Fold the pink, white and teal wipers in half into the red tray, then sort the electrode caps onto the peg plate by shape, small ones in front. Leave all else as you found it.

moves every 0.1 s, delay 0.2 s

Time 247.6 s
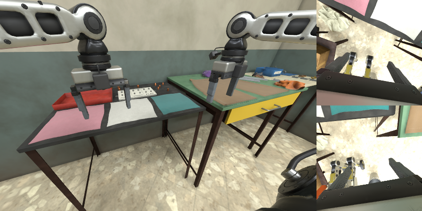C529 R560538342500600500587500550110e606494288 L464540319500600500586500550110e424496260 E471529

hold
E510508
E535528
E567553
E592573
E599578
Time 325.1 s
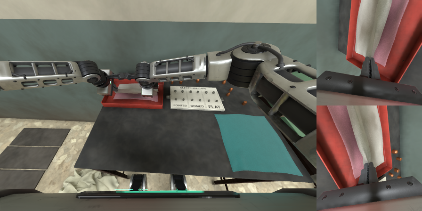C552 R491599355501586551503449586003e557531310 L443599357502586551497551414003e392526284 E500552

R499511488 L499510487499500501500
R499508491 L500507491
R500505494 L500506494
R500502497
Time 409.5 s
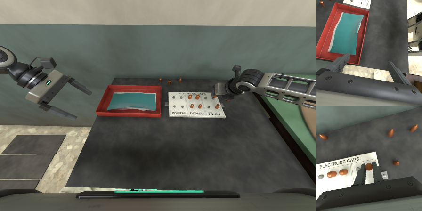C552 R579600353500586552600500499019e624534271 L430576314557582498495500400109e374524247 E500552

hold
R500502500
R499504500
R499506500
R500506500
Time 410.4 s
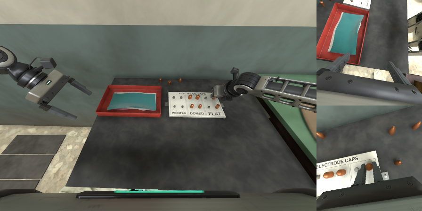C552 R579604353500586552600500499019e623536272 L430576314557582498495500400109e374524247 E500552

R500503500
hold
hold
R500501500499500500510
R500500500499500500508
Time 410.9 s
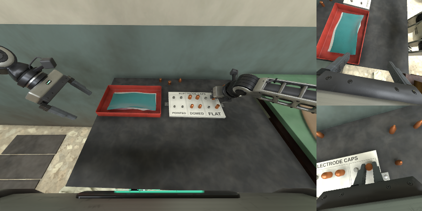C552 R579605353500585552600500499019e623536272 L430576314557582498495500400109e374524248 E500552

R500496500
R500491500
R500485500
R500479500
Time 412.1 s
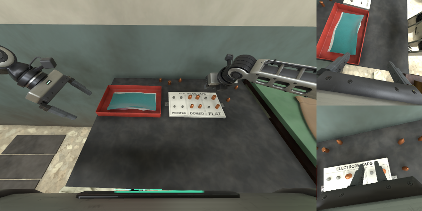C552 R562592362498586551600500505030e615534284 L430576314557582498495500400109e374524247 E500552

R458501525501496500500e467503529
R457500525501495500503e465502527
R457500525500495500500e463501525
R458500525500496500500e461501523
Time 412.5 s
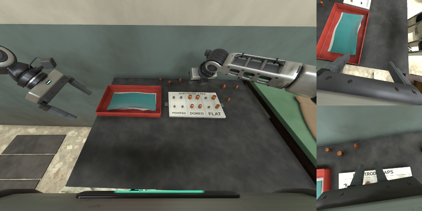C552 R546593371495586551599500510030e600536297 L430576314557582498495500400109e374524247 E500552

R458500525501496500500e458503521
R459501523501496500500e458504517
R467507518500496501500e465504512
R477513513
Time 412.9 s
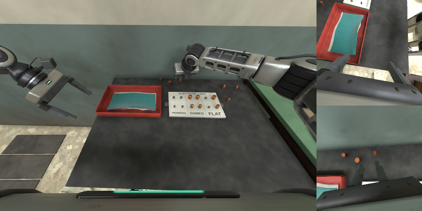C552 R526593383491586551598500517033e582537306 L430576314557582498495500400109e374524247 E500552

R489518508501499500500
R496522503
R500524500
R500523500
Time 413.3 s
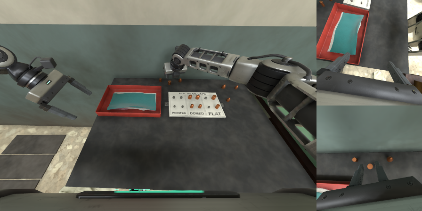C552 R519600387490586551598500520033e574540307 L430576314557582498495500400109e374524247 E500552

R500517500
R500511500
hold
R500502500
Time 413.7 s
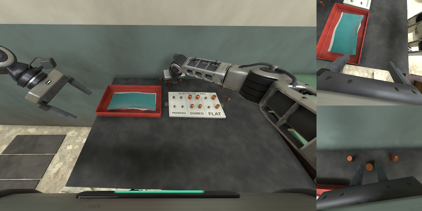C552 R519607387490586551598500520033e572544307 L430576314557582498495500400109e374524247 E500552

hold
hold
R501500500500500500467
hold
hold
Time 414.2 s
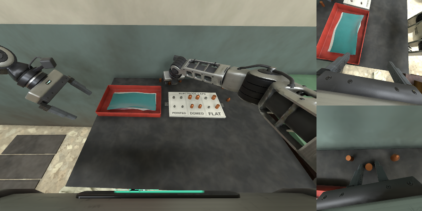C552 R519608387490585551598500520025e572544307 L430576314557582498495500400109e374524247 E500552

R500500500
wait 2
R500496500
R500492500
R500484500
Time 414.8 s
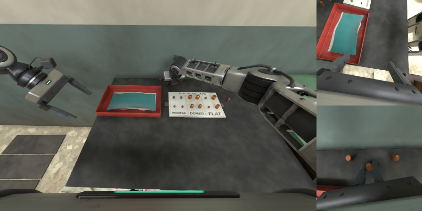C552 R519607387490585551598500520019e572544306 L430576314557582498495500400109e374524247 E500552

R500479500
R500475500
R502475498e507486502
R511480492499501500500e517486498
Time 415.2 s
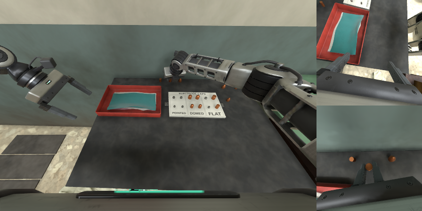C552 R519598386490585551598500520019e574541307 L430576314557582498495500400109e374524247 E500552

R520486486499502500500
R529493480500504500500
R536497476500505500500
R539500473500505500500
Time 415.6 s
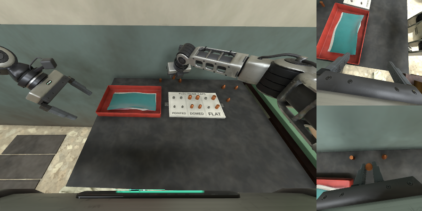C552 R527593381492586551599500517019e585537305 L430576314557582498495500400109e374524247 E500552

R539501472500505500500
R539501472499505500500e538495476
R540500472499505500500
R540500473500505500500
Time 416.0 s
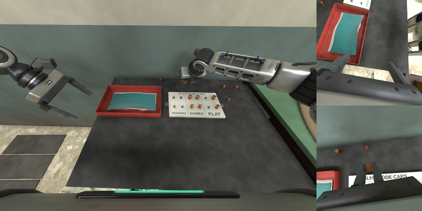C552 R546592368496586551600500508019e602536296 L430576314557582498495500400109e374524247 E500552

R539501473500504500500
R539501473499504500500
R536502474499505500500
R526506481
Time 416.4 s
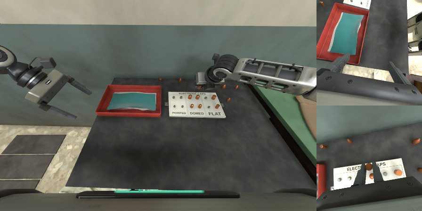C552 R561593358498586552600500503019e616534283 L430576314557582498495500400109e374524247 E500552

R514511490500502500500
R506515496
R502515499
R501512500
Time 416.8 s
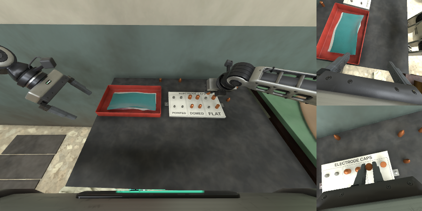C552 R569597353500586551600500499019e620535277 L430576314557582498495500400109e374524247 E500552

R500508500
hold
hold
hold
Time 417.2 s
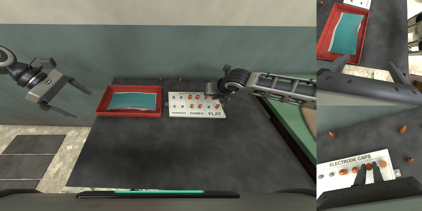C552 R569600353500586551600500499019e620536277 L430576314557582498495500400109e374524247 E500552

R499502500e499497502
R499504500
R499505500
R500506500
R500506500
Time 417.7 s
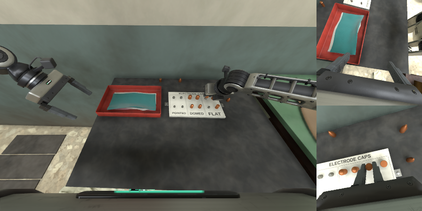C552 R568602353500586551600500499019e620536277 L430576314557582498495500400109e374524247 E500552

R500506500
R500506500
R500505500
hold
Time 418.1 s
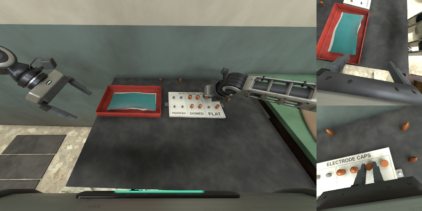C552 R568604353500586551600500499019e619537277 L430576314557582498495500400109e374524247 E500552

hold
R500501500500500500510
R500500500500500500509
R500496500
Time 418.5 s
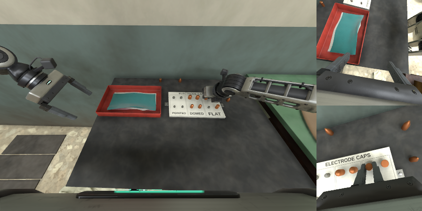C552 R568605353500586552600500499021e619538278 L430576314557582498495500400109e374524248 E500552

R500491500
R500485500
R500480500
R499476501
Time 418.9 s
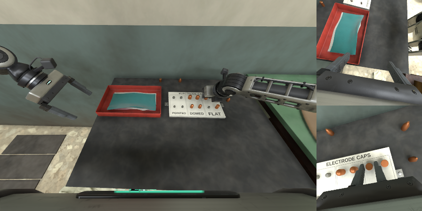C552 R568603353500586552600500499028e620536277 L430576314557582498495500400109e374524248 E500552

R496476503
R483483511500498500500
R470492519500495500500
R462498525500494500500e474502532
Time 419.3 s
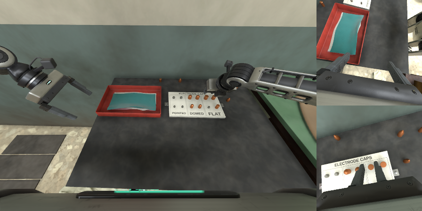C552 R565593355500585552600500500028e619534279 L430576314557582498495500400109e374524248 E500552

R460500526500494499500e470502533
R460500526500494500500e468503531
R460501526500494500500e467503528
R460500526500494500500e465503526
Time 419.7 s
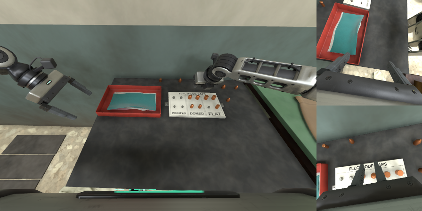C552 R551592364496586551600500508028e607535292 L430576314557582498495500400109e374524247 E500552

R459501526500494500500e462502525
R459501526500495500500
R460500526501495500500
R460500525501494500500
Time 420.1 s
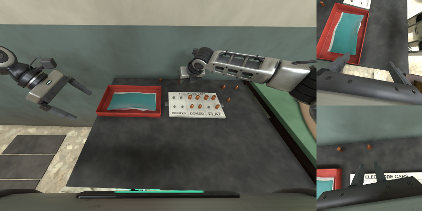C552 R533593375492586550599500516028e591536302 L430576314557582498495500400109e374524247 E500552

R460501526501494500500
R460501526500494501500
R462502524500494501503
R470507519501496500500
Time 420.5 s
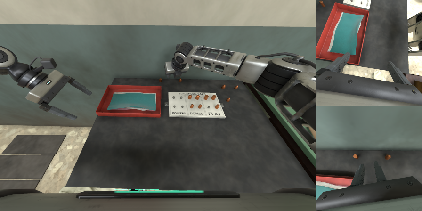C552 R514593387487586549597500526028e571537308 L430576314557582498495500400109e374524247 E500552

R481513513501497500500
R492519507
R498523502
R499523500
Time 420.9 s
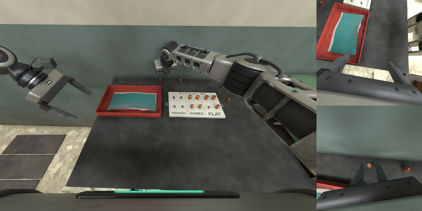C552 R505597393484586549595500530031e557540309 L430576314557582498495500400109e374524248 E500552

R500522500
R500516501
R501511500
hold
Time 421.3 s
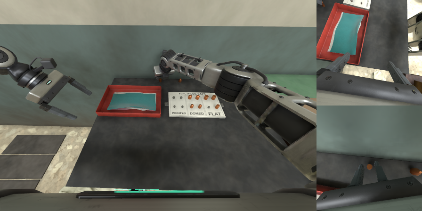C552 R505607393484586549595500530031e553545307 L430576314557582498495500400109e374524247 E500552

hold
R500500500
hold
R500500500500500500469
hold
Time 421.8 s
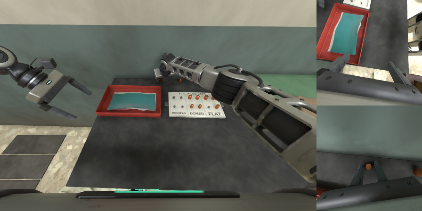C552 R505608393484586549595500530031e553545307 L430576314557582498495500400109e374524247 E500552

hold
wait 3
R500496500
R500491500
R500483500e506489505
